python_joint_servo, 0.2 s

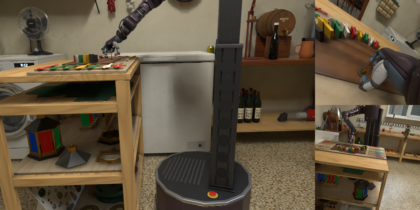R joints 73 24 -118 90 19 -46 107, 525 -14 873, 4 16 -99, 99 10 6, 28, tips 13 11 91, 13 68 91, 5 37 62, -9 34 55, -19 34 49. Torso joints 782. Base. Camera -140 1135 944, 31 -91 -27, -95 -32 -2
arm.servo_j([1.272, 0.416, -2.061, 1.577, 0.327, -0.805, 1.875])
arm.gripper.move(0.028)
arm.move_thumb(0.013, 0.011, 0.091)
arm.move_index(0.013, 0.068, 0.091)
arm.move_middle(0.005, 0.037, 0.062)
arm.move_ring(-0.009, 0.034, 0.055)
arm.move_little(-0.019, 0.034, 0.049)
torso.move(0.782)
base.move(0.000, 0.000, 0.000)

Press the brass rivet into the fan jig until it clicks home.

arm.servo_j([1.305, 0.431, -2.055, 1.624, 0.357, -0.829, 1.860])
arm.gripper.move(0.029)
arm.move_thumb(0.013, 0.011, 0.090)
arm.move_middle(0.006, 0.037, 0.062)
arm.move_ring(-0.009, 0.034, 0.056)
arm.move_little(-0.018, 0.034, 0.049)
